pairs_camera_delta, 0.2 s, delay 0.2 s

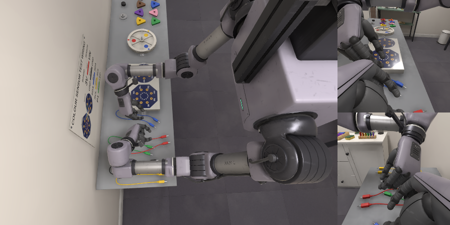R -133 6 945, 53 33 78, -18 95 -27, 10, tips 15 29 125, 22 64 126, 5 44 75, -11 40 66, -27 38 59. L -94 106 925, 56 25 79, 27 84 -47, 11, tips 15 -28 125, 22 -64 125, 5 -44 74, -11 -40 66, -27 -38 59. Base. Camera 1812, 6 -38 -92

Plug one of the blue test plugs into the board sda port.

R: position x=+9 y=+1 z=-2 rotation rx=+2.0 ry=+1.4 rz=-4.2 grip=+1 thumb thumb_x=+0 thumb_y=+0 thumb_z=+0 index index_x=+0 index_y=+0 index_z=+0 middle middle_x=+0 middle_y=+0 middle_z=+0 ring ring_x=+0 ring_y=+0 ring_z=+0 little little_x=+0 little_y=+0 little_z=+1 | L: position x=+5 y=-7 z=+3 rotation rx=-1.6 ry=+1.6 rz=+3.0 grip=-1 thumb thumb_x=+0 thumb_y=+0 thumb_z=-1 index index_x=+0 index_y=+0 index_z=+0 middle middle_x=+0 middle_y=+0 middle_z=+0 ring ring_x=+0 ring_y=+0 ring_z=+0 little little_x=+0 little_y=+0 little_z=+1
